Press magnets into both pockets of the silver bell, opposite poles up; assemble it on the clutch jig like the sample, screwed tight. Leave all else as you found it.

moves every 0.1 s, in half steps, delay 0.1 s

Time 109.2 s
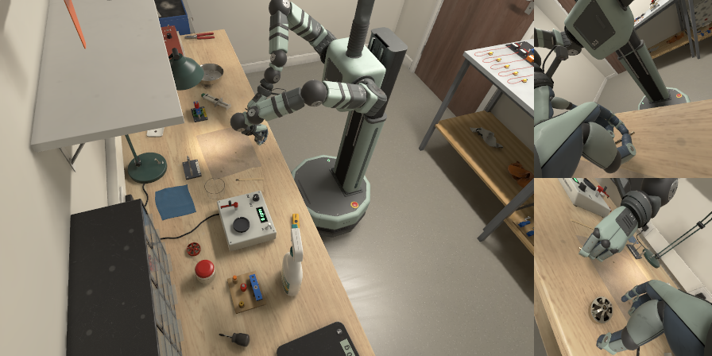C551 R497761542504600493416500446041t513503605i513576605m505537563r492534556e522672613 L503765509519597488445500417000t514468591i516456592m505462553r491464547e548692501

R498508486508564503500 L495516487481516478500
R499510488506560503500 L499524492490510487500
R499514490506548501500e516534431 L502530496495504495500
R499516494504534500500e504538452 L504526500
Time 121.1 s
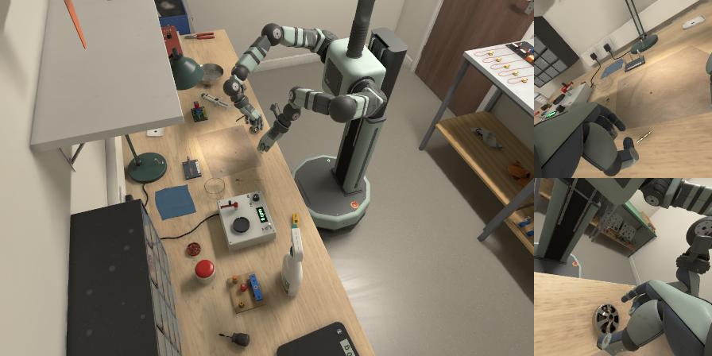C551 R493765538502600502584500446040t512503604i512575606m505536562r492534555e513693600 L505764503480597517566500575006t514474590i515447591m505463562r491466555e571686474

R491494505507566495500
R491494505505564495500e491490545
R491496505503564494500
R491494505503564492500
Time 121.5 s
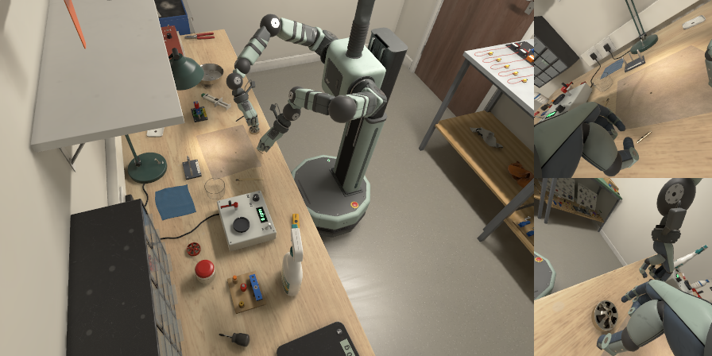C551 R492764538507600504553500415040t512503604i512575606m505536562r492534555e511689610 L505764503480597517566500575006t514474590i515447591m505463562r491466555e571686474

R491494505503564492500
R491494505501564494500
R491494505501564494500
R491496505501560494500
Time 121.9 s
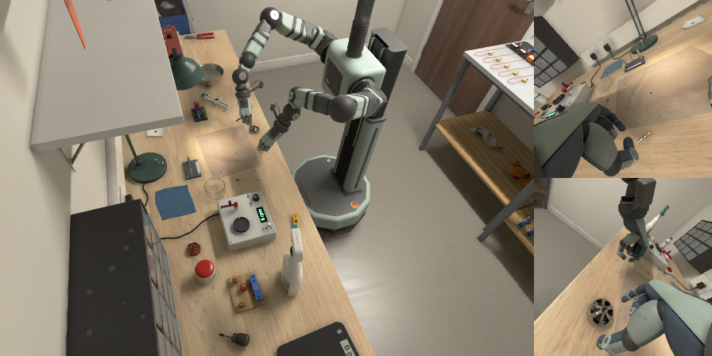C551 R489763539515599500500500400040t512503604i512575606m505536562r492534555e511686620 L505764503480597517566500575006t514474590i515447591m505463562r491466555e571686474

R496496503498538496500
hold
hold
hold
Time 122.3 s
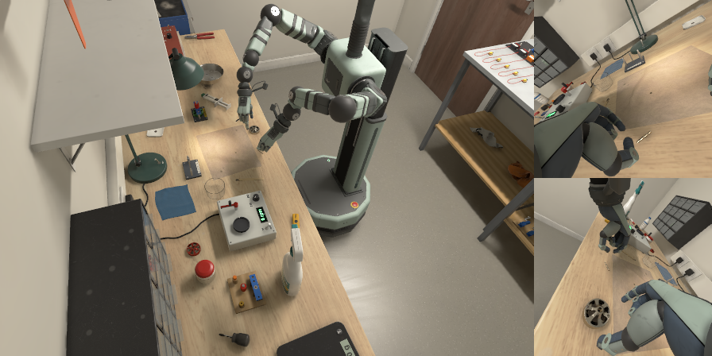C551 R488762539517598496477500403040t512503604i512575606m505536562r492534555e512684624 L505764503480597517566500575006t514474590i515447591m505463562r491466555e571686474

hold
hold
L500498500
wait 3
L495516505509504509500
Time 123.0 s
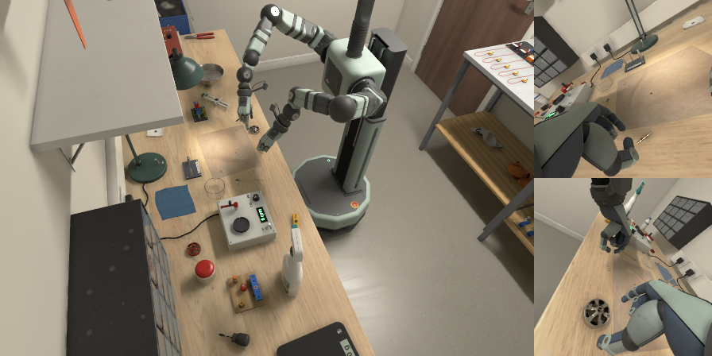C551 R488762539517598496477500403040t512503604i512575606m505536562r492534555e512684624 L504764502480597517566500575006t514474590i515447591m505463562r491466555e571686474

L491532507516506520500
L491538505519506522500
L491532505520506521500
L496518503512502514500
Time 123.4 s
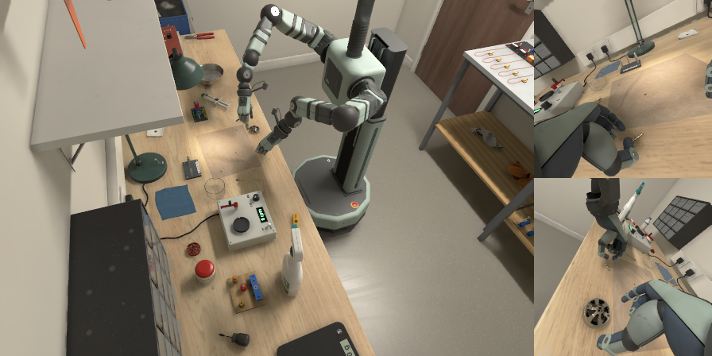C551 R488762539517598496477500403040t512503604i512575606m505536562r492534555e512684624 L502770504471592527568500573006t514474590i515447591m505463562r491466555e574694468

L500506502
hold
hold
hold
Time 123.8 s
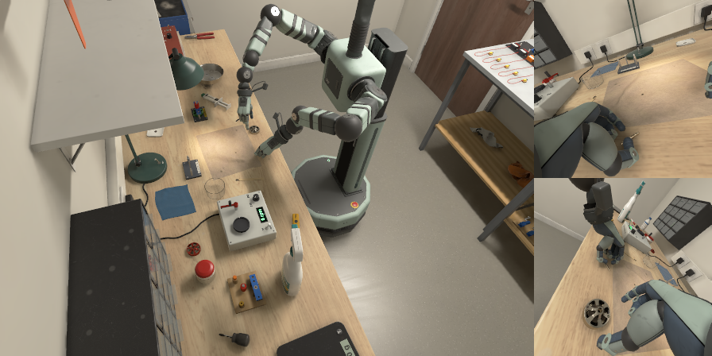C551 R488762539517598496477500403040t512503604i512575606m505536562r492534555e512684624 L501772504466588532569500573006t514474590i515447591m505463562r491466555e577698465

L502502502
L502506502
L502508502
L502506502
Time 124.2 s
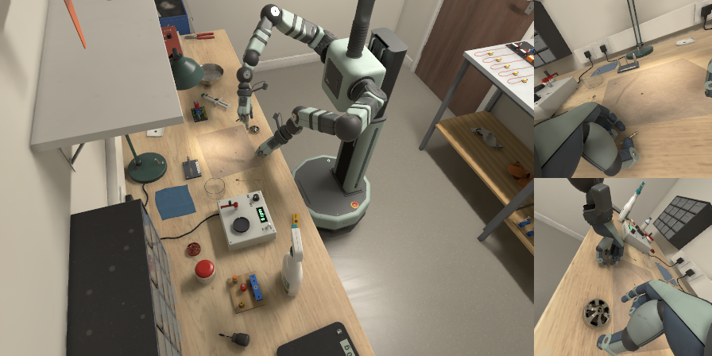C551 R488762539517598496477500403040t512503604i512575606m505536562r492534555e512684624 L501773504466588532569500573006t514474590i515447591m505463562r491466555e576698465

L502506502
L502506502
L502506502
L502498500i500500501
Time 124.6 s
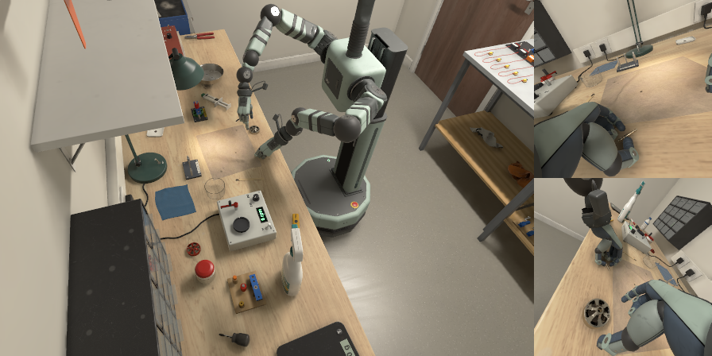C551 R488762539517598496477500403040t512503604i512575606m505536562r492534555e512684624 L501775504466588532569500573006t514474590i515447591m505463562r491466555e576699465

hold
hold
L502498502
hold
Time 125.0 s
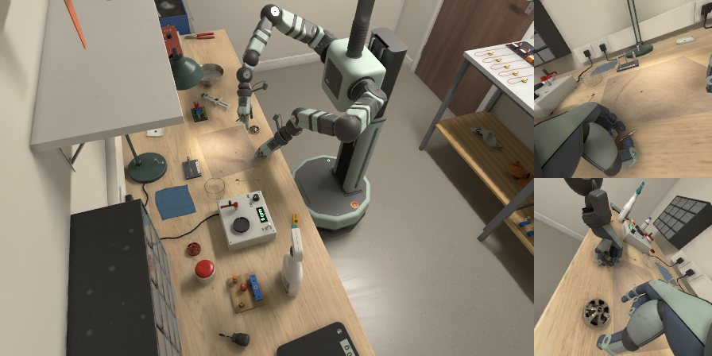C551 R488762539517598496477500403040t512503604i512575606m505536562r492534555e512685624 L501774504466588532569500573006t514474590i515447592m505463562r491466555e576699465

hold
Lt500498500i500503500
Lt500496500i500505500
hold
Lt500497500i501505500
Lt500498500i501505500
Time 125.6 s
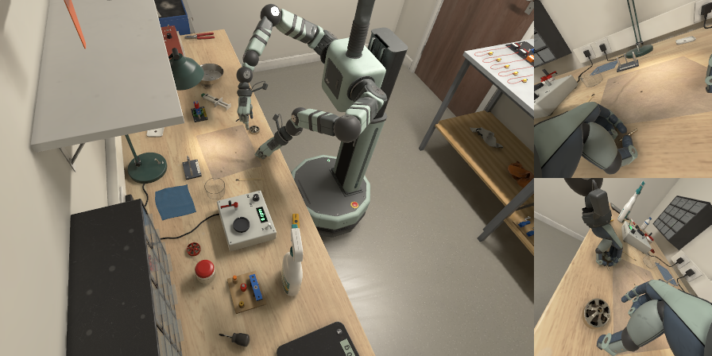C551 R488762539517598496477500403040t512503604i512575606m505536562r492534555e512684624 L501774504466588532569500573000t514470590i515452592m506463562r491466555e576699465

Lt500497500i501505499
Lt500497500i500504499
L502500502t500496500
Lt500500499i500501499
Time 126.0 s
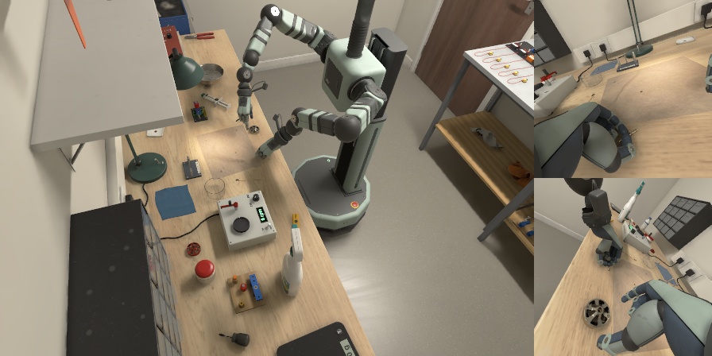C551 R488762539517598496477500403040t512503604i512575606m505536562r492534555e512684624 L501774504466588532569500573000t514468591i516456592m506463562r491466555e576699465

L502502502t501498498i501504498m500500498r500500498
Lm500500497
Lt500497499r500500497
Lm500500497
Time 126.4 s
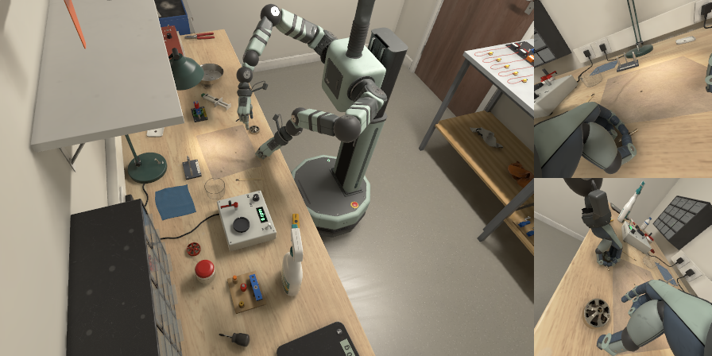C551 R488762539517598496477500403040t512503604i512575606m505536562r492534555e511684624 L501775504466588532569500573000t515469590i516456592m506463560r491466554e576699465

Lr500500498
Lm500500497r500500498
hold
Lm500500497r500499498
hold
R502498502493502505500 L502498502
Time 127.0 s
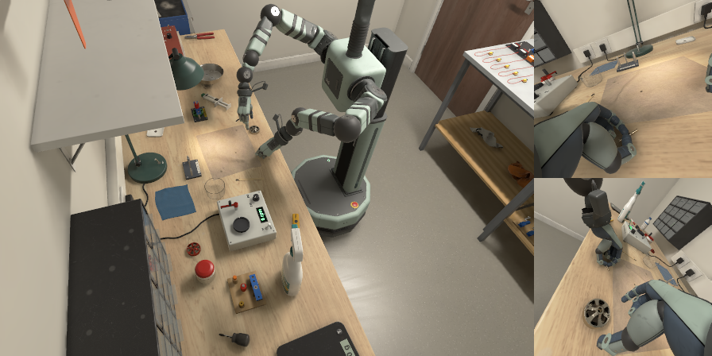C551 R488762539517598496477500403040t512503604i512575606m505536562r492534555e511685624 L501775504466588532569500573000t515468590i516456592m506463555r491466550e576699465

R504496500480508514500 L502492502r500499499
R506494501469510520500 L502486502
R508494501467510524500 L502480502t500498499i500502498m500500501
R508496501467510524500 L502472504495510495500r500500501
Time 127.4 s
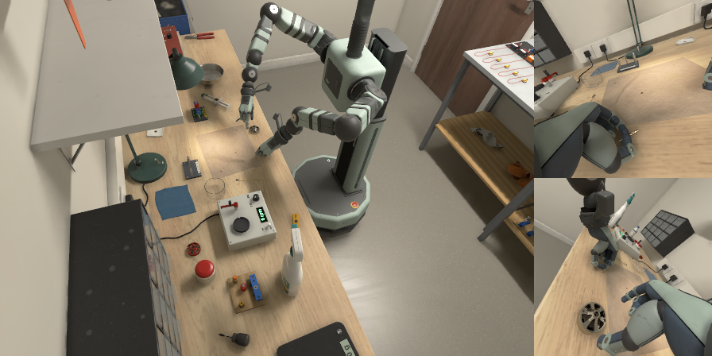C551 R488762538505598479473481405040t512503604i512575606m505536562r492534555e511685630 L501773504466588532569500572000t515468590i516456592m506463554r491465549e576698465

R506498499467510524500 L499458506484528484500m500500502
R506498499467508526500 L497456512474544479500
R506498499469506526500 L499470522472550481500
R506498499469506526500 L501484526474552485500
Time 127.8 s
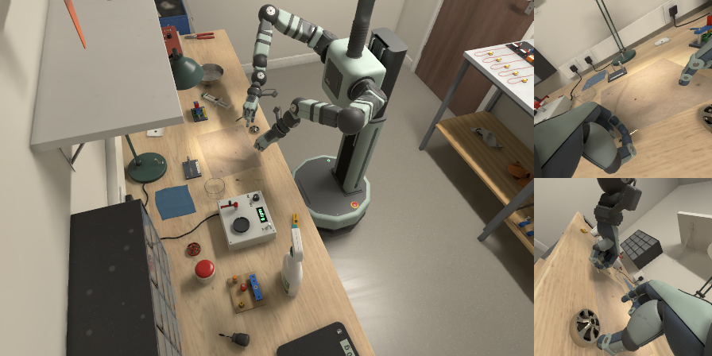C551 R489761537485589457474454415040t512503604i512575606m505536562r492534555e509692638 L501765506483595526584500554000t514468590i516456591m506463556r491465550e578692467

R506498499469504524500 L503490529475554489500
R504500498473502523500 L504494531475554493500e489494511
R504504498480502518500 L504496531472554495500e487494510
R504506498487502510500 L504496531472556497500
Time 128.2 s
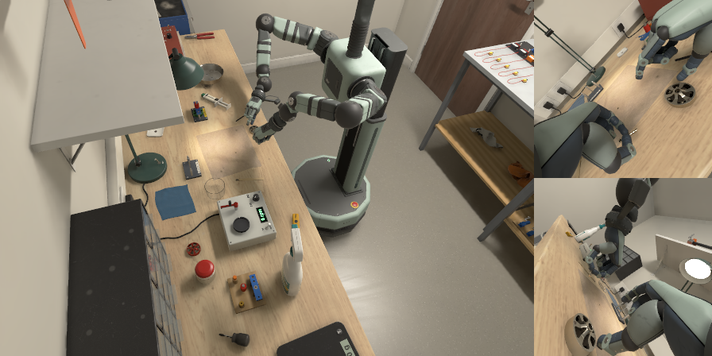C551 R489761536468574440481434428040t512503604i512575606m505536562r492534555e506704642 L502764511498600509599500516000t514468590i516456591m506463556r491465550e576688470

R502508500493500505500 L506494531472556501500
R502508500 L508494531473554503500
L508494531473554505500
L508496531475554509500
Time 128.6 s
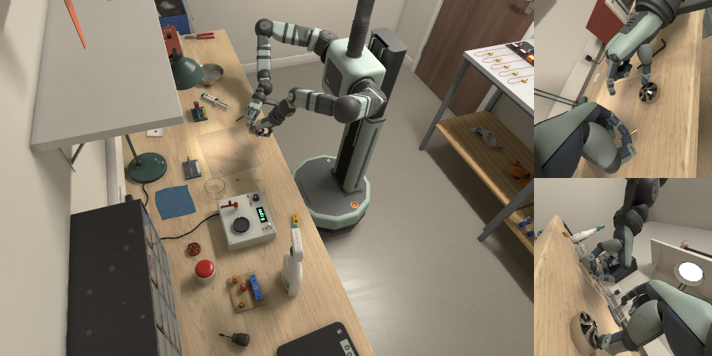C551 R489762536466570437483430431040t512503604i512575606m505536562r492534555e505710641 L503763518497599488597500475000t514468590i516456591m506463556r491465550e574686473

L509498529476554513500
L509496527476554515500e503508494
L509496527478554515500e505512489
Rt501499500 L511498527480554518500
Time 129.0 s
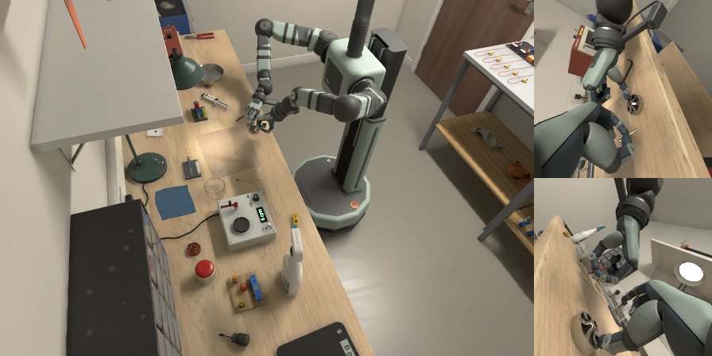C551 R489762536466570437483430431040t512504604i512575606m505536562r492534555e505710641 L504762523482595475581500442000t514468590i516456591m506463556r491465550e574685473

R502500500 L511496527483556520500
L511496526485556522500
L511498526487554525500
L509498525489552527500
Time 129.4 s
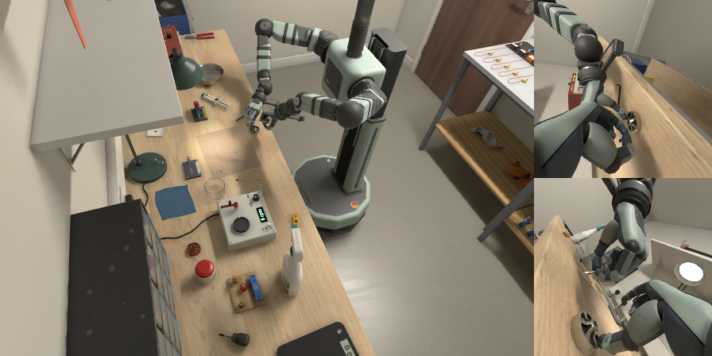C551 R489762536466570437483430431039t512504605i512575606m505536562r492534555e505710641 L505761529454586476546500411000t514468590i516456591m506463556r491465550e576688469

Rt501498500 L507500525491552527500i501503499m500500501r500501501
L501504522495546528500i501504498
L493512521497534526500t500497499m500500499r500500499
L487518521497526524500t500496498
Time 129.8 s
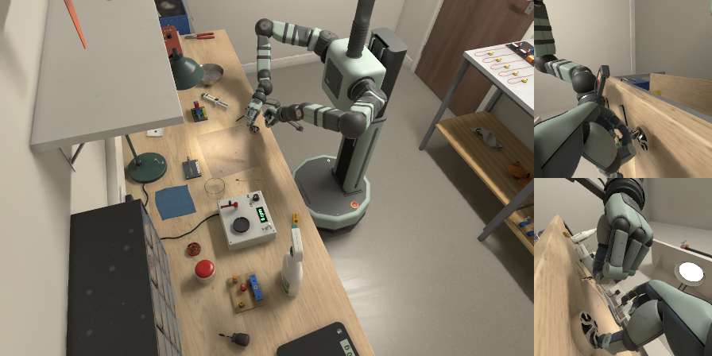C551 R489762536466570437484430431039t512504605i512575606m505536562r492534555e505710641 L505762535432573492512500401000t514469590i516457592m506463557r491466551e580695464

Rt502498500 L483522520497522524500t500497499i500503498
L486518516500516520500t500498499
Rt502497500 Lm500500501r500500501
hold
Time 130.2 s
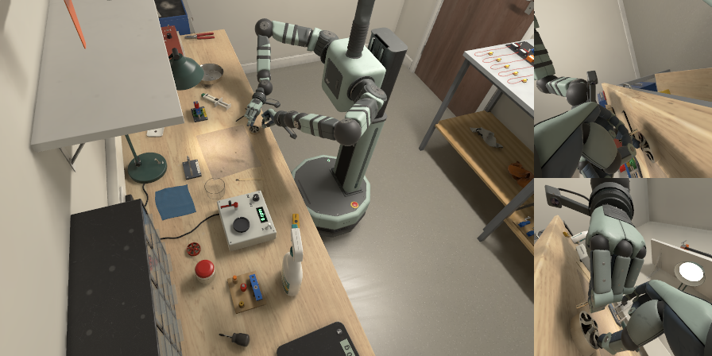C551 R489762536466570438483430431039t513504605i512575606m505536562r492534555e505710641 L501766539421562501499500400000t514469590i516457592m506463556r491465549e577702463

hold
L502500500
Rt501497499
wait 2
L502498502
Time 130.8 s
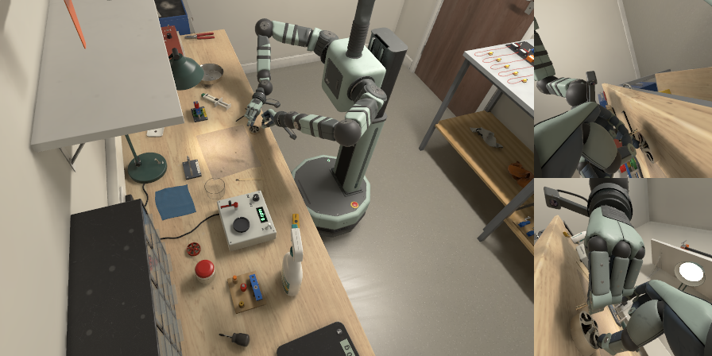C551 R489762536466570437484430430040t513503604i512575606m505536562r492534555e505710641 L501766539421562501499500400000t514469590i516457592m506463556r491465550e577703463

Rt501497500
R502502500
hold
R502504502
R502506500t502497500
R502508500
R502498500
R500498500
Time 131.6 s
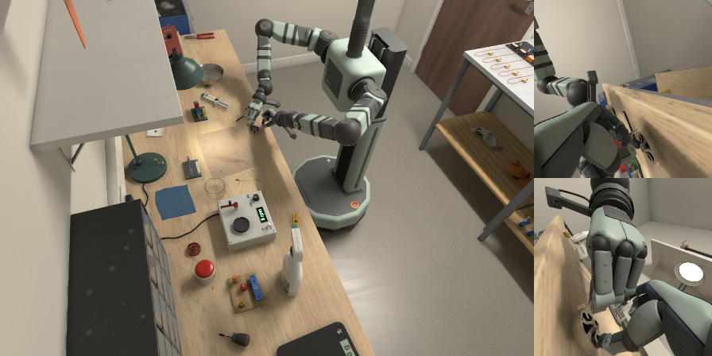C551 R490763536466570438484430430038t512505604i512575606m505536562r492534555e505710641 L501765539421562501498500400000t514469590i516457592m506463556r491465550e577703463

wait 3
Rt501498500
hold
R502502500
Rt500498500
R502504500
hold
R500504500
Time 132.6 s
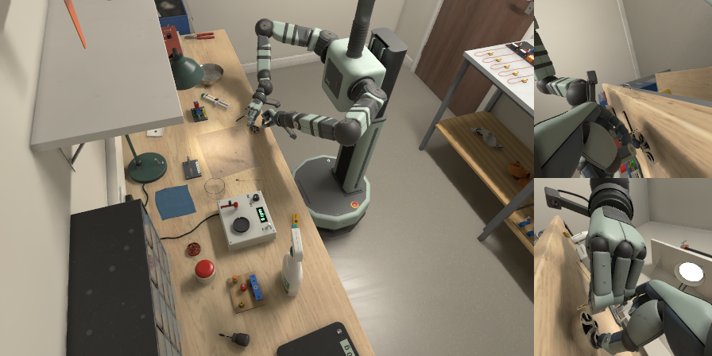C551 R490763536466570437483430431039t513504604i512575606m505536562r492534555e505710641 L501765539421562501499500400000t514469590i516457592m506463556r491465550e577703463

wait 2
L494502497500500502500
L489504495500500504500
L487504492500500504500
L489502493500500504500
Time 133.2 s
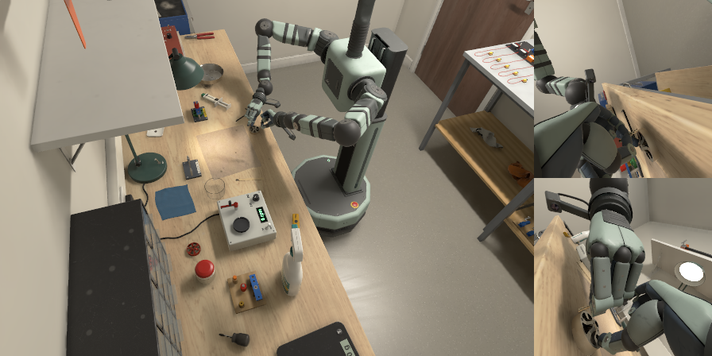C551 R490763536466570438483430430039t513505604i512575606m505536562r492534555e505710641 L500766538420561501499500400000t514469590i516457592m506463556r491465550e576703463

L492502497
L494502499502500502500
L496502502
Rt501497499
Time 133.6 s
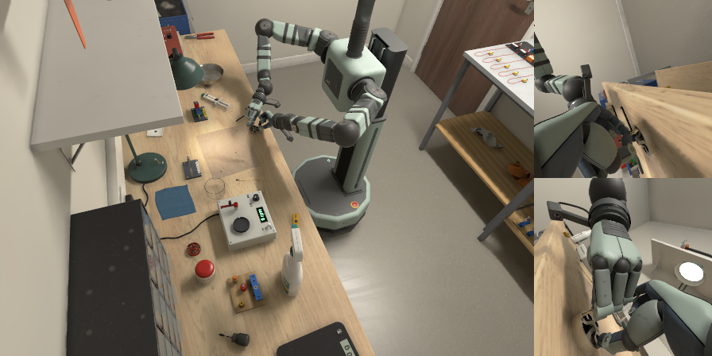C551 R490763536466570438483430430039t513505604i512575606m505536562r492534555e505710641 L498767538419559501498500400000t514469590i516457592m506463556r491465550e576705464

hold
hold
Rt501496500
hold
Rt502497500
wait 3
Rt502498500
L500500500
L498500500
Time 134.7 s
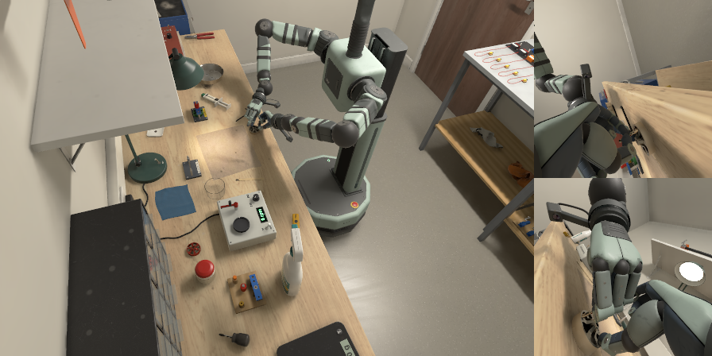C551 R489763536466570438483430430038t513505604i512575606m505536562r492534555e505710641 L497767538419559501499500400000t514469590i516457592m506463556r491465550e575705464

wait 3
L500498500
Rt502498501
hold
L502500502
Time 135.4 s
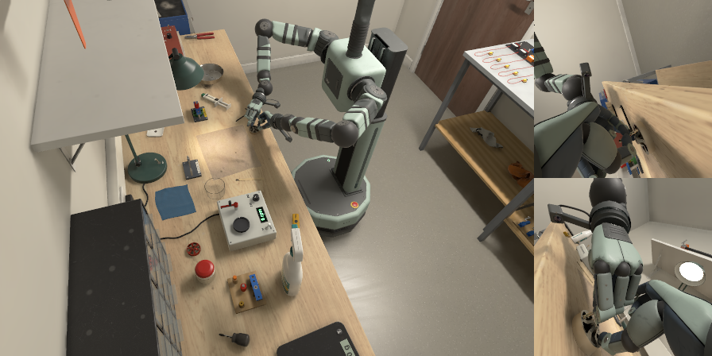C551 R489763536466570438484430430038t514505604i512575606m505536562r492534555e505710641 L497767537419559501499500400000t514469590i516457592m506463556r491465550e575705464

hold
Rt502497500
hold
Rt501496500
hold
Rt501495500
hold
Rt501495499
Rt501494499
hold
L500500500
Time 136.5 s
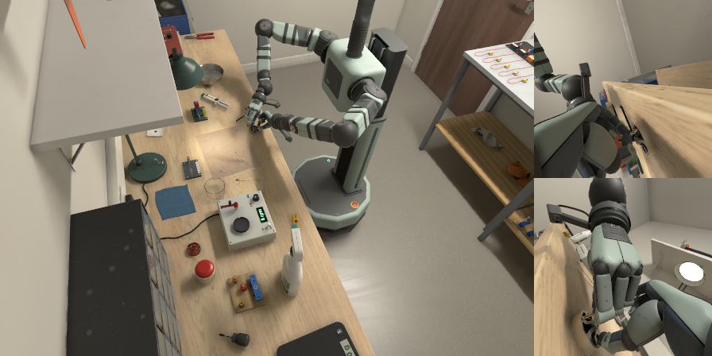C551 R489763536466570437483430431038t514505604i512575606m505536562r492534555e505710641 L497767538419559501499500400000t514469590i516457592m506463556r491465550e575705464

hold
hold
hold
L502500500499500508500
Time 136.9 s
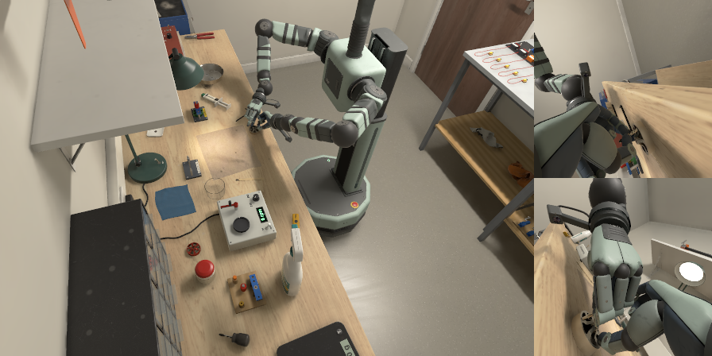C551 R489763536466570437484430431038t514505604i512575606m505536562r492534555e505710641 L496767538419559501499500400000t514469590i516457592m506463556r491465550e575705464

L504500500500500514500
L506500501502500516500
L506500499502500516500
L506502499500500518500
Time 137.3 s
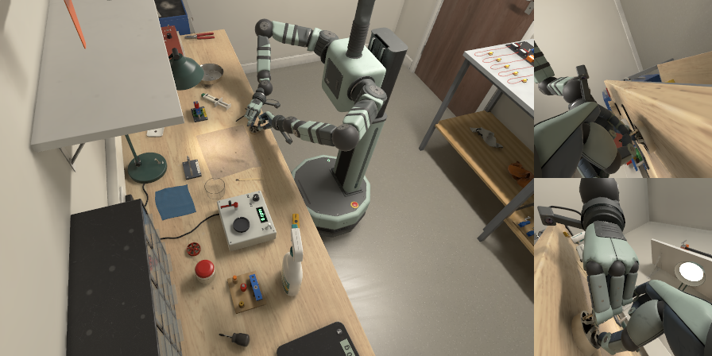C551 R489763536466570437484430431038t514505604i512575606m505536562r492534555e505710641 L497767538414551502498501400000t514469590i516457592m506463556r491465550e576708463

L506500501500500516500
L506500503501500510500
hold
hold
